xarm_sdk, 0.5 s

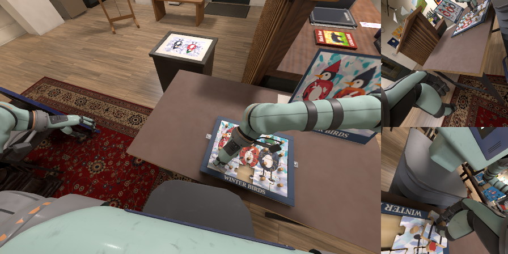R 277 -80 74, 1 1 -100, -70 72 0, 4, tips 13 30 104, 20 44 105, 6 48 105. L 292 446 112, 0 0 -100, -77 64 0, 27, tips 13 -20 104, 20 -59 105, 5 -59 106. Camera 142 -6 530, 48 12 -87, 18 -98 -4
right.set_servo_cartesian([277.0, -80.3, 74.3, -180.0, 0.7, -135.7])
right.set_gripper_position(40)
right.move_thumb(13.0, 29.8, 103.6)
right.move_index(20.3, 44.1, 105.2)
right.move_middle(5.8, 48.3, 104.8)
left.set_servo_cartesian([291.9, 445.5, 111.7, 180.0, 0.0, -130.0])
left.set_gripper_position(282)
left.move_thumb(13.1, -19.7, 104.4)
left.move_index(19.6, -59.0, 104.9)
left.move_middle(5.5, -59.1, 105.5)

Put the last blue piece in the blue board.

right.set_servo_cartesian([261.3, -173.9, 66.5, -180.2, 0.1, -117.1])
right.set_gripper_position(0)
right.move_thumb(13.7, 37.3, 101.2)
right.move_index(19.3, 41.2, 103.5)
right.move_middle(4.8, 43.3, 102.8)
left.set_servo_cartesian([291.9, 445.8, 111.7, 180.0, 0.0, -130.0])
left.set_gripper_position(287)
left.move_thumb(13.1, -19.8, 104.4)
